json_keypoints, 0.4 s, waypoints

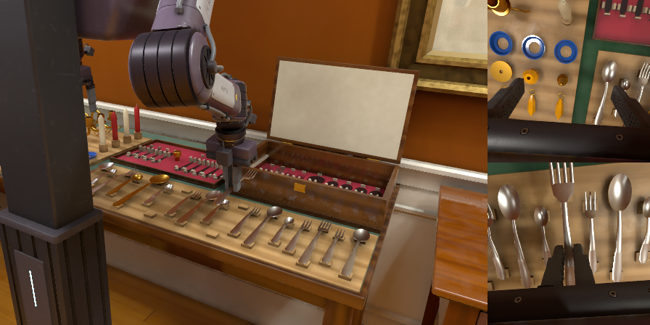R 221 -221 103, 16 0 -99, 0 -100 0, 11. L 295 362 205, 14 5 -99, 3 -100 -5, 110. Base. Camera -560 -612 495, 85 40 -36, 44 -90 5
{"right": {"points": [201.0, -221.1, 220.9, 220.8, -205.1, 102.6, 220.8, -236.5, 102.5]}, "left": {"points": [277.7, 355.8, 323.9, 296.7, 297.1, 202.2, 292.9, 426.9, 208.4]}, "base": [0.0, 0.0, 0.000]}

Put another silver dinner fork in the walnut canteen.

{"right": {"points": [261.0, -227.6, 262.9, 287.7, -213.1, 145.9, 287.7, -241.6, 145.9]}, "left": {"points": [277.1, 355.8, 324.1, 296.1, 297.0, 202.5, 292.2, 426.8, 208.6]}}
